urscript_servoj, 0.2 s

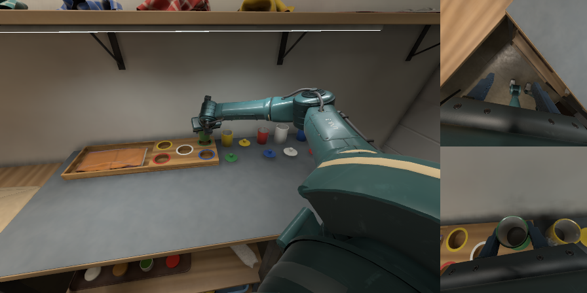R joints 91 58 -104 81 -130 52 67, 639 -450 93, 63 -31 -71, -43 -90 2, 53. L joints 78 59 -70 120 -98 97 59, 417 239 138, 14 0 -99, 0 -100 0, 80. Torso joints 400. Base. Head -42 36. Camera 95 -58 483, 60 -54 -59, -67 -74 0
servoj([1.5806, 1.0061, -1.8206, 1.4153, -2.2683, 0.9149, 1.1777]) # right
rq_move(133) # right
servoj([1.3688, 1.0271, -1.2294, 2.0963, -1.7018, 1.6974, 1.0349]) # left
rq_move(71) # left
set_torso([0.400])
set_base([0.000, 0.000, 0.0000])
set_head([-0.7315, 0.6267])

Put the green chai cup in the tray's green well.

servoj([1.5585, 0.9931, -1.8206, 1.3885, -2.2794, 0.8910, 1.1846]) # right
rq_move(144) # right
set_base([0.000, 0.000, -0.0002])
